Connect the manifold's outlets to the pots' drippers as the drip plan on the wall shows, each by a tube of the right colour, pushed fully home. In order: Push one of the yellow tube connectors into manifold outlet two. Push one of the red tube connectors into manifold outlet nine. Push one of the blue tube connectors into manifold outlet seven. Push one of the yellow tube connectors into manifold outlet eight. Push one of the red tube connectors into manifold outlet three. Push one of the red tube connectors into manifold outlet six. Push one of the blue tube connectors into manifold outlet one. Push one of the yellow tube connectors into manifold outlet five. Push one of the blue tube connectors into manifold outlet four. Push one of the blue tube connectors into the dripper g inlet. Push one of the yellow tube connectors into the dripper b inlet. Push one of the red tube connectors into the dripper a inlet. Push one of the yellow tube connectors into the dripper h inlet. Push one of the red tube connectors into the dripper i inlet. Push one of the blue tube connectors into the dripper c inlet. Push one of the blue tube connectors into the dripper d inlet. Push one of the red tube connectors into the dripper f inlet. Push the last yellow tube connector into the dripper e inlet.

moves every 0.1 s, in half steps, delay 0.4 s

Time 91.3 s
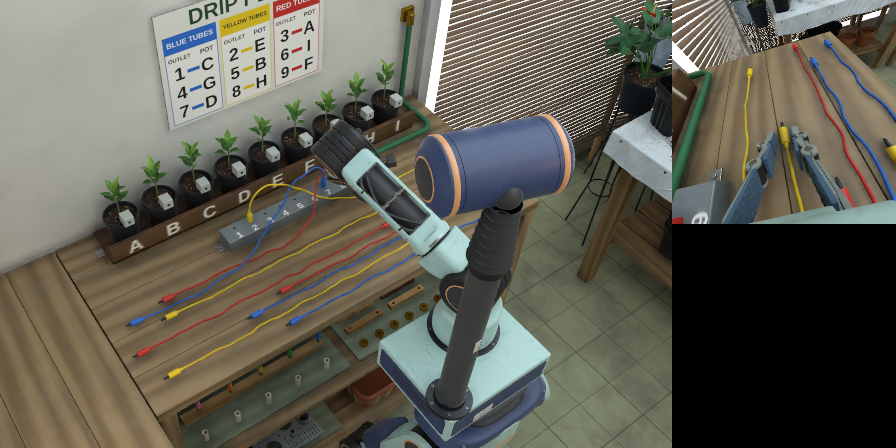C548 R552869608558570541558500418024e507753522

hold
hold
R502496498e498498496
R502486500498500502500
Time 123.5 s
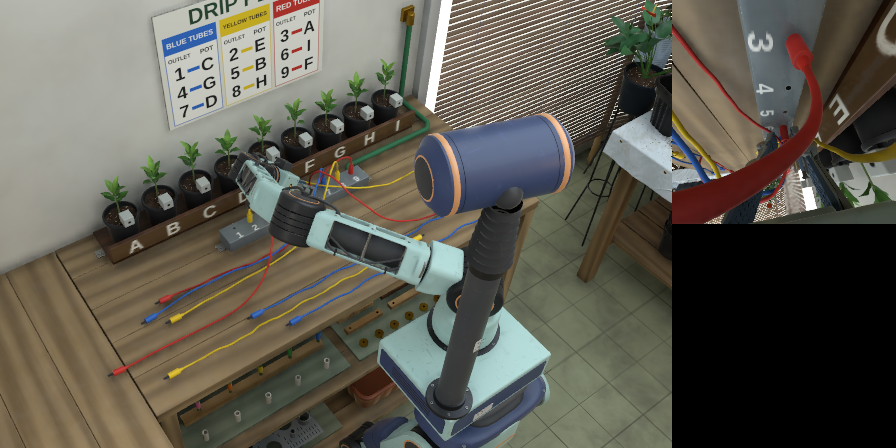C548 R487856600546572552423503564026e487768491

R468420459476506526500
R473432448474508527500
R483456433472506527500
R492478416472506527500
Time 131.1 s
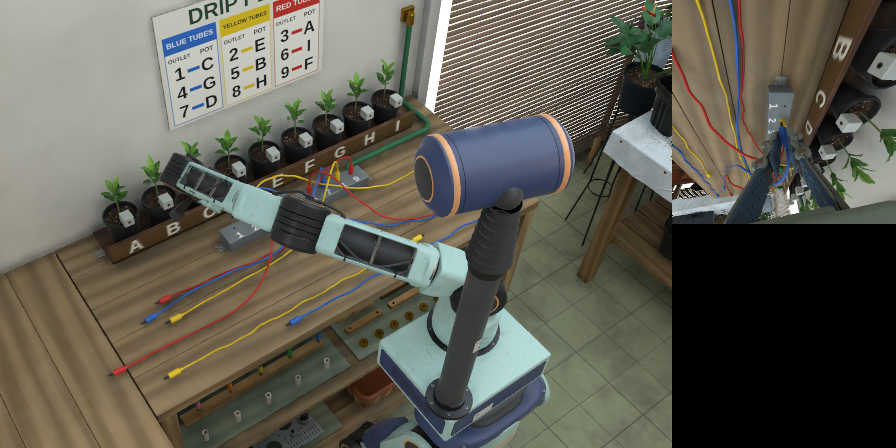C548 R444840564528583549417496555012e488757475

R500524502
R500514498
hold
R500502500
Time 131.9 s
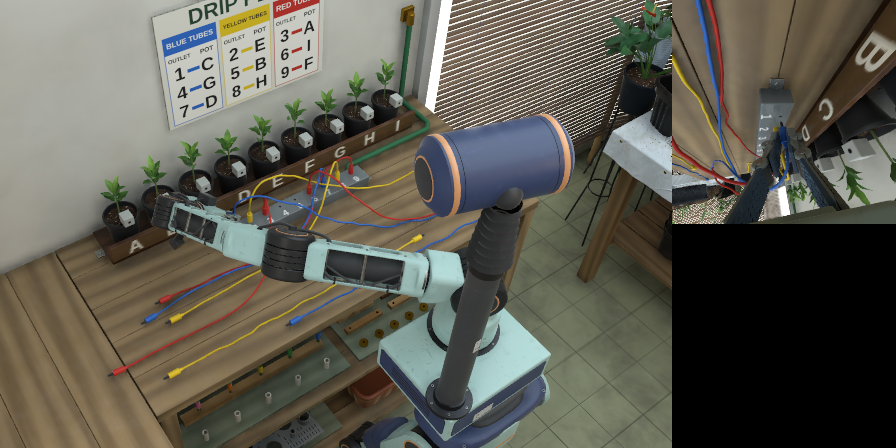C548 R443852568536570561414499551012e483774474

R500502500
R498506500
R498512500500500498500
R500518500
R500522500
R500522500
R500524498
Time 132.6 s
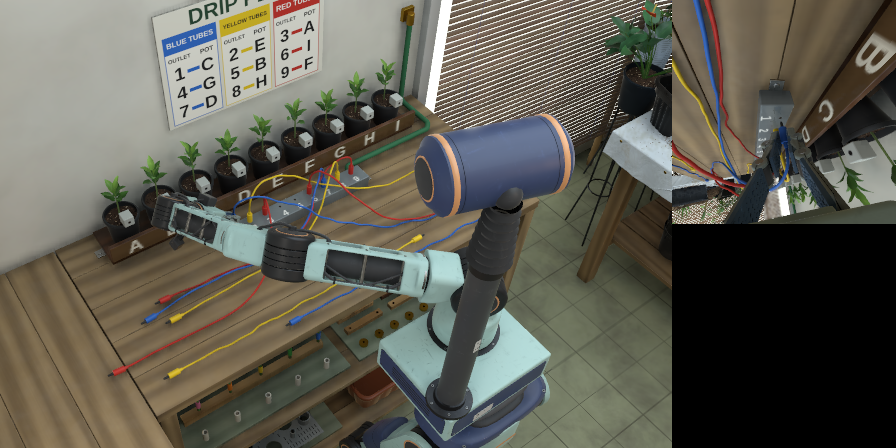C548 R443854568536570561414500551012e483776474

R498528498
R498526498
R498526498
R498518496
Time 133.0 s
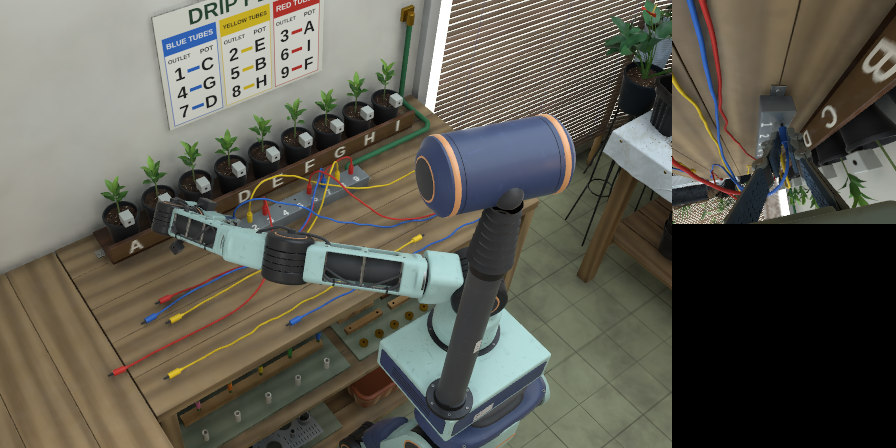C548 R443857568537570562414500551012e483778475

hold
R498514496
R498508498
R500504498
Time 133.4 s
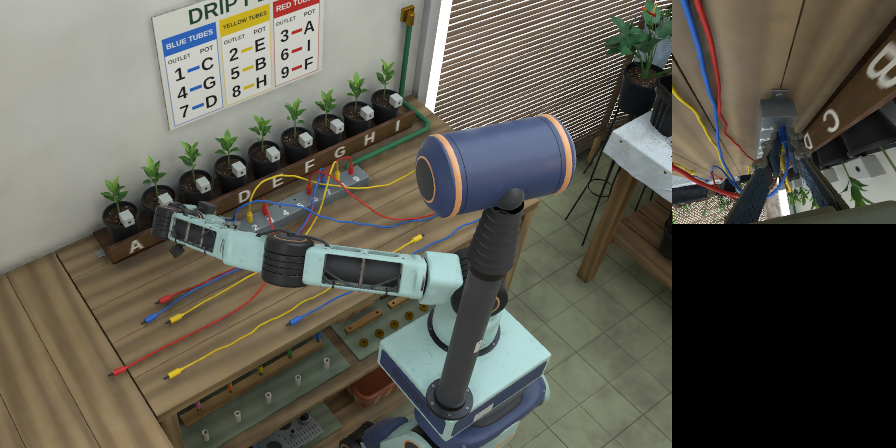C548 R443858568537569562414500551012e483780475

R500498500
R500496500
hold
hold
R500498500500500500514
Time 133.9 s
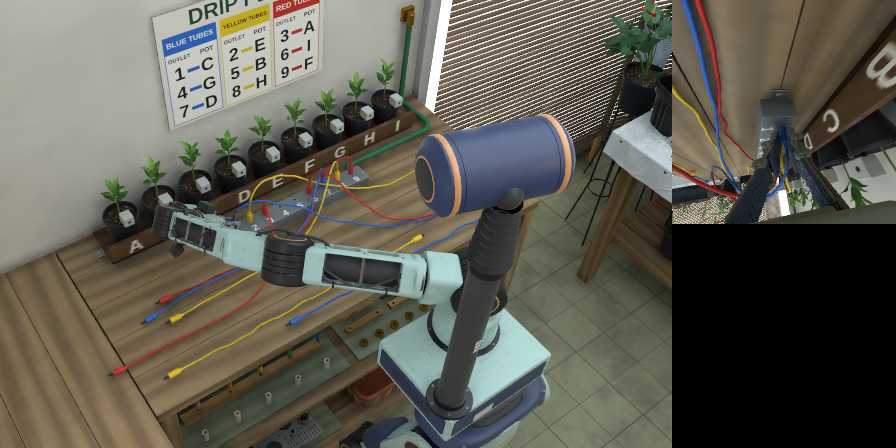C548 R443858568537570562414500551012e483779475

hold
hold
hold
hold
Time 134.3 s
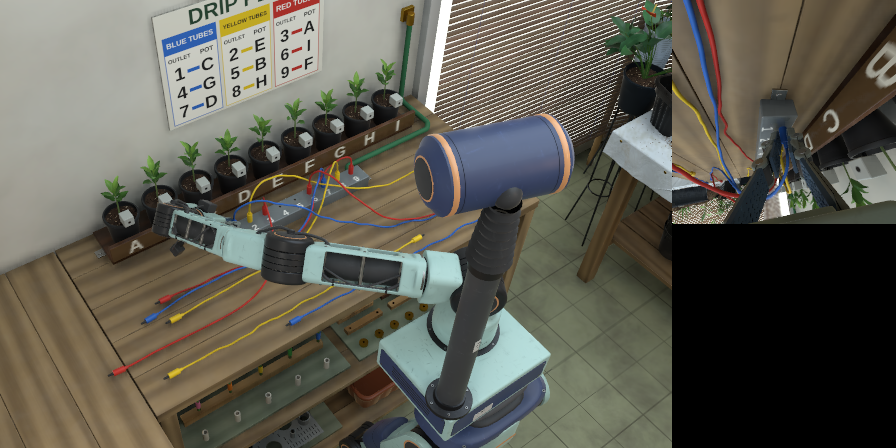C548 R443858568536570561414500551012e483778475

hold
R498496496
R495490490
R490476479498498500500
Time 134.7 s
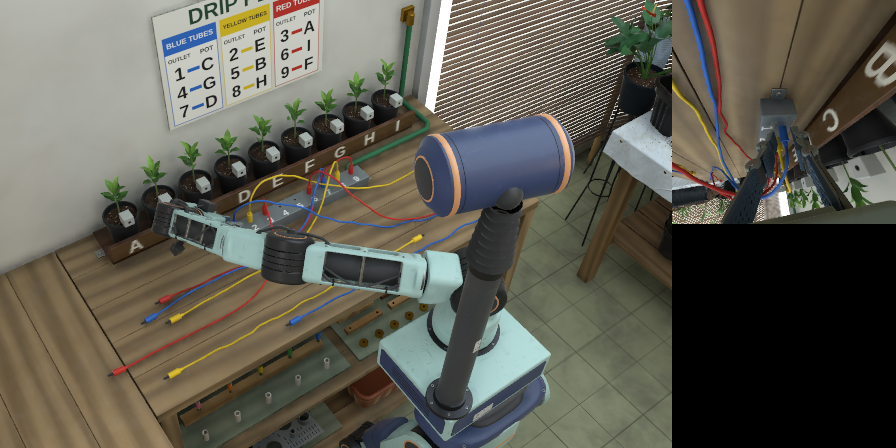C548 R443858568536570561414500551026e483778475

R483456468494494499500
R483434466490486499500
R494418477488480497500
R515412492486476497500e527404471
R537418508484476498500
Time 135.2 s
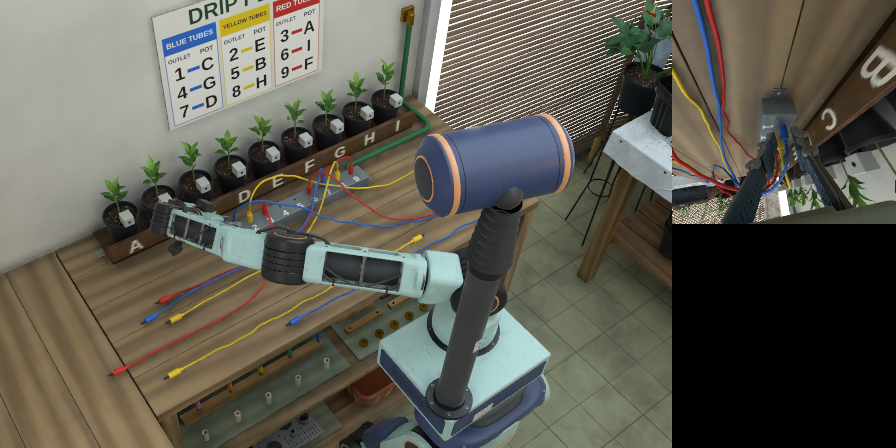C548 R441854565536571561413501550026e483774473

R562440514481476496500
R586466512481474496500
R599490504483474496500
R608500499483476496500
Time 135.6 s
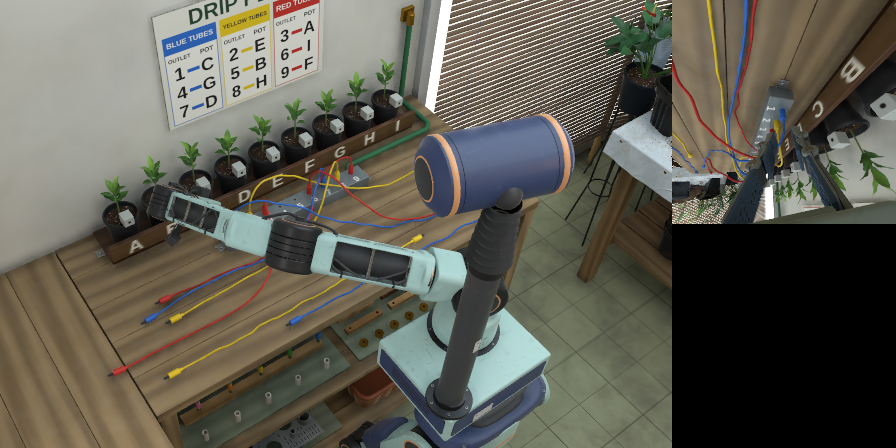C548 R442837561527576559407506536026e489754467

R610506499483476496500
R614506499481476496500
R614506499481476496500
R610506499483476496500
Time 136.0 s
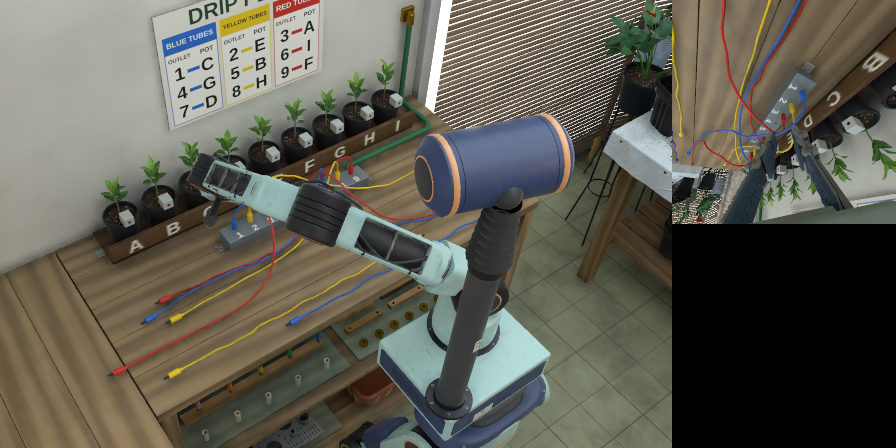C548 R457831563519582554402511518026e499737466

R610506499483476496500
R610504499481476496500
R611504501481476496500
R613506501481474496500
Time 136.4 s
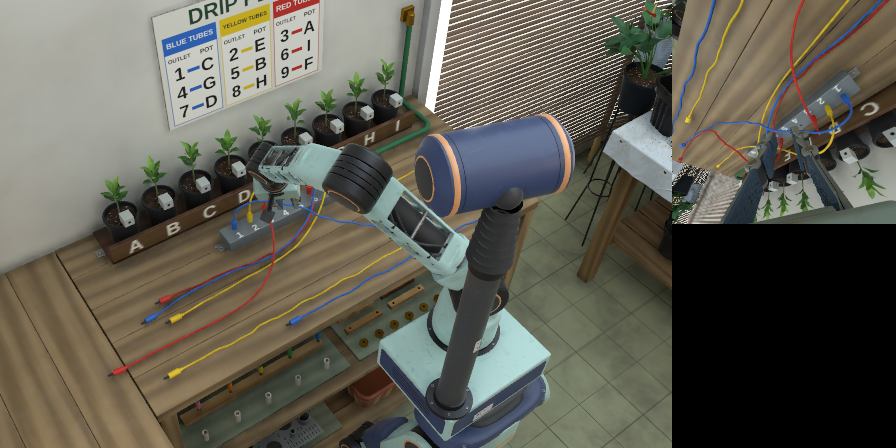C548 R482832563511588546401514497026e514720471

R612506499481474496500
R610504499483476496500
R610506499483476496500
R608506499481474496500
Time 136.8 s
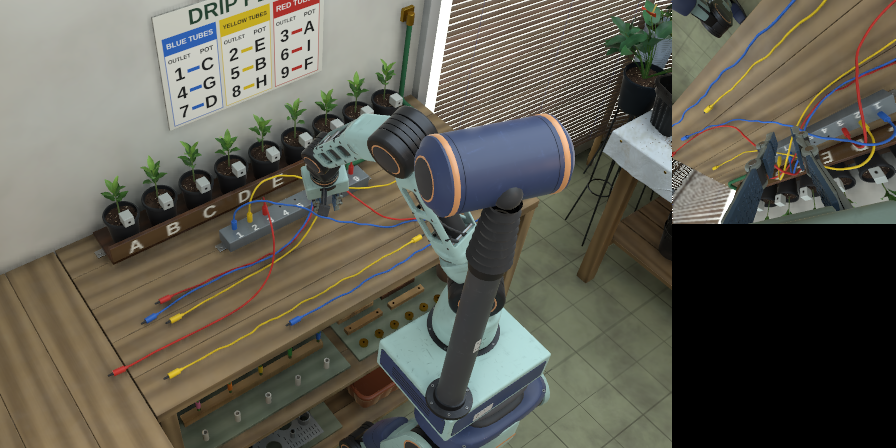C548 R506833563506593536404515477026e533708481

R605514504481474496500
R596528511482474498500
R582544520483474496500
R569556529483474496500
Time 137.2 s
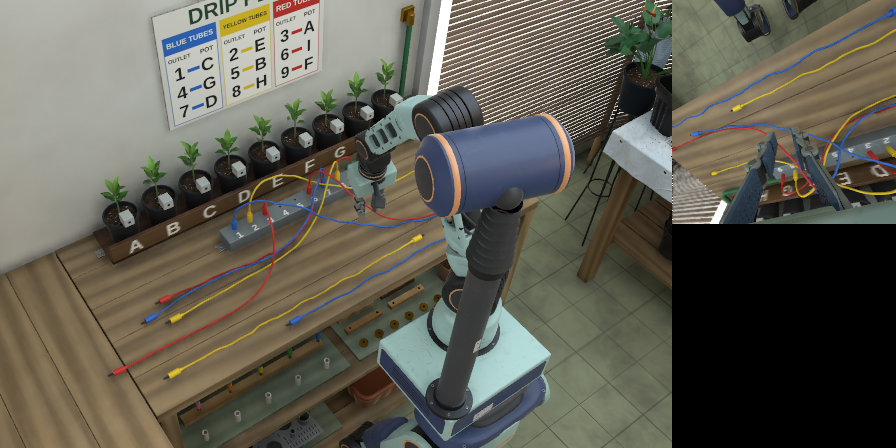C548 R533834562501597523412512455026e553702489

R551546529483474494500
R532518523485472493500
R517496512491470489500
R509492505494470484500e474508503
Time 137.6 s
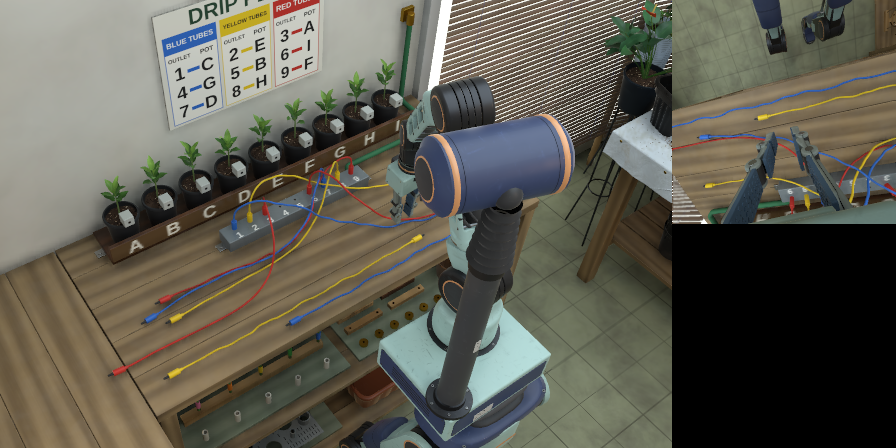C548 R552841565500599510422506437026e555706503

R502500502498470480500
R500510500500468478500
R502514500500468478500
R502514502500468478500
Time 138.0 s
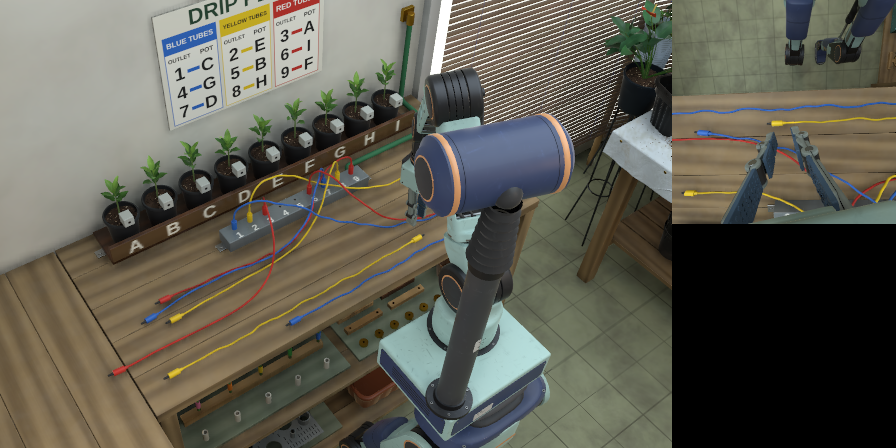C548 R558845569503600501435503424026e554709510

R502514502500468478500
R500514500500468478500
R500514500500466478500
R500514500500468478500
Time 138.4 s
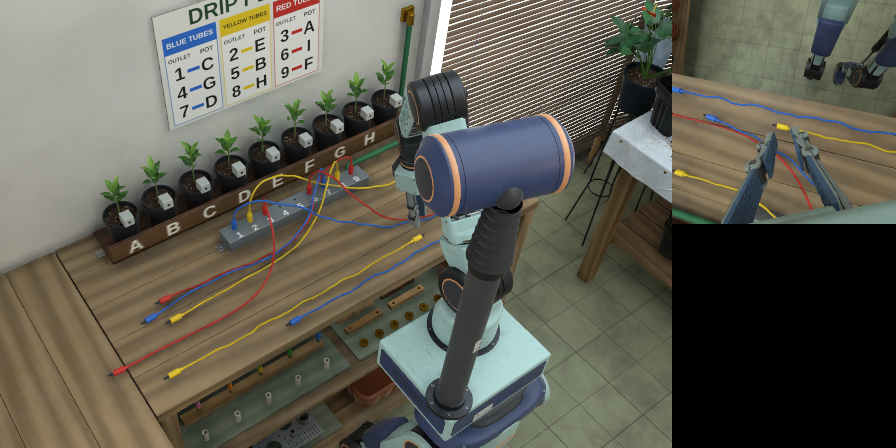C548 R559847569520598503459511409026e544712510

R502514500500468478500
R502514502500468478500
R500514502500468478500
R500514500500468478500
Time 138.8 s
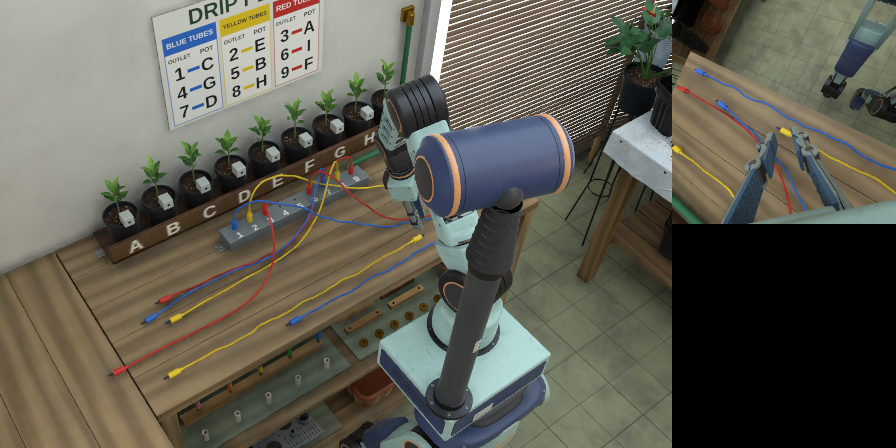C548 R559849569533594508482515403026e538714509

R500512500500468480500
R500512502500468480500
R500514502500468478500
R500514500500468478500
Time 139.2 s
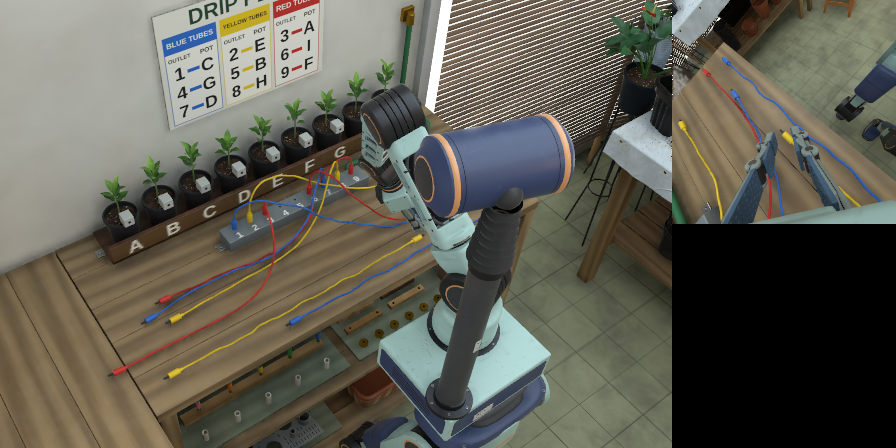C548 R560852570545588517508515401026e527719507

R500514500500468478500
R500514500500468478500
R500514502500472482500
R500516500499480488500
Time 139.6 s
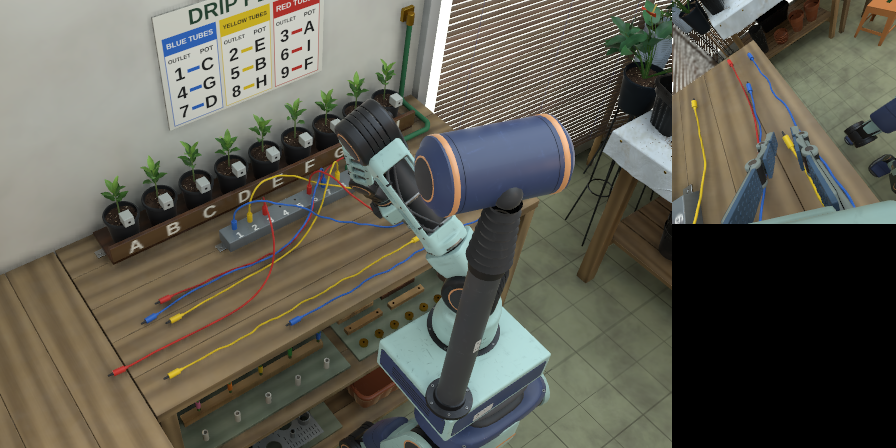C548 R560856570553579530536510407026e513728501

R500514500499488492500
R500510500
R500506500
hold
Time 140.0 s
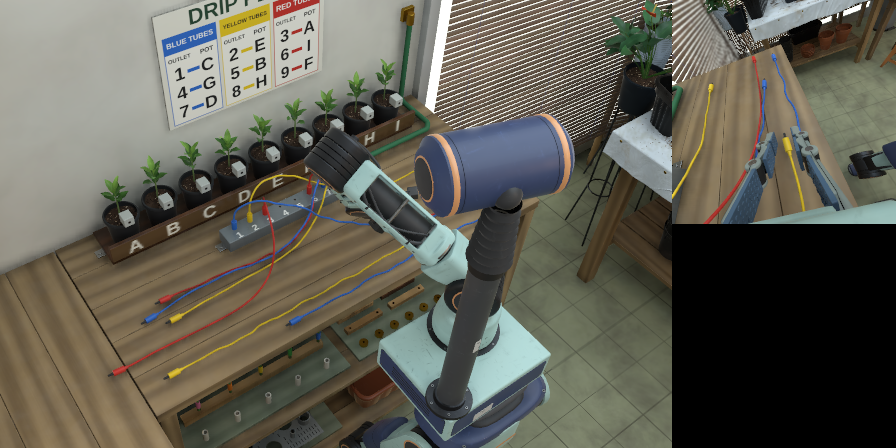C548 R560859570556571542557503418026e501738493

hold
hold
R496508500
R494516501498502500500
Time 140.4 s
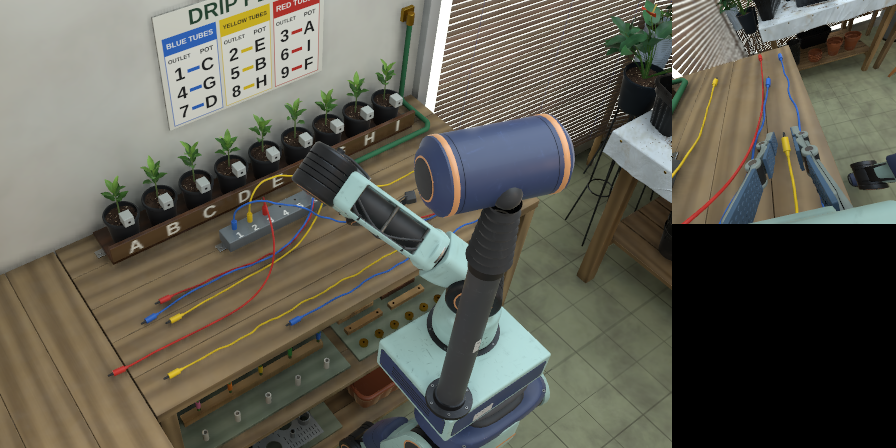C548 R560861570557570543560502420026e499741493

R492526501
R494532501498502500500
R496530500
R498522500
R500514500500500500500
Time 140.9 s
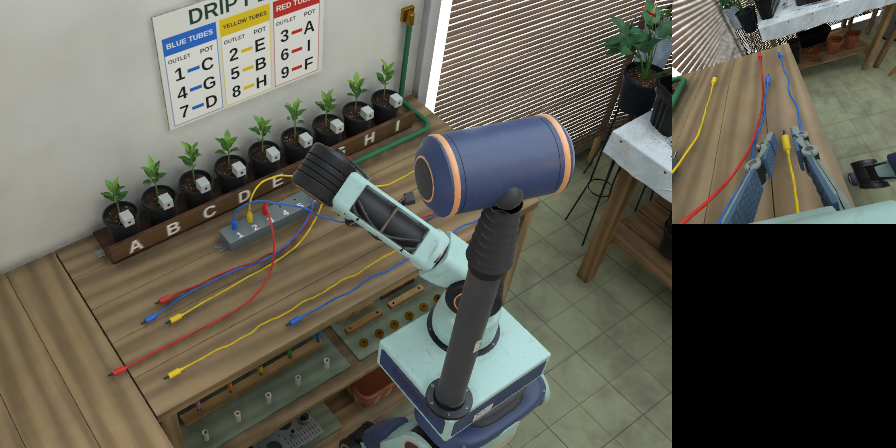C548 R559863570557570543559501419026e498743494

hold
hold
R500504500500500500490
R500504500500500500490
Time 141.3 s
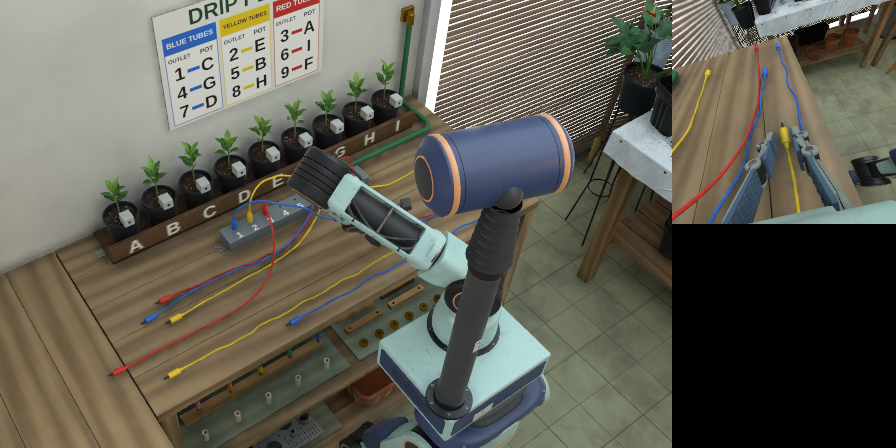C548 R558868570557570542558500419026e496747496

R500504500500500502490
R500504500498500502490
R500504500498500500492
R498504502500500500493
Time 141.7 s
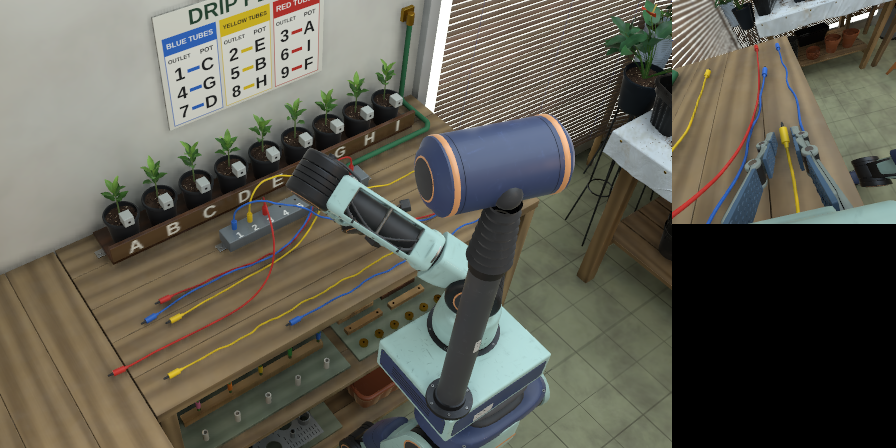C548 R558868570558570542558500419026e496747496

R498504502500498502493
R498504502500498502494
hold
R498504500500500500500
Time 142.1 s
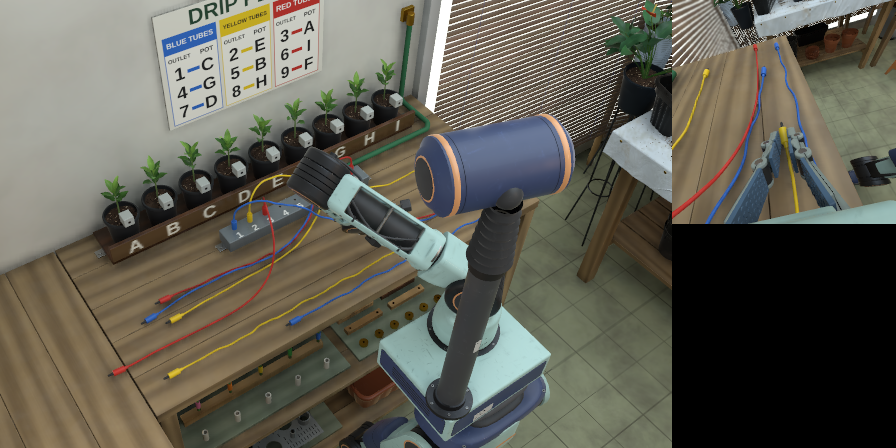C548 R558869570558570541558500419013e496747496

hold
hold
hold
hold
R498494500
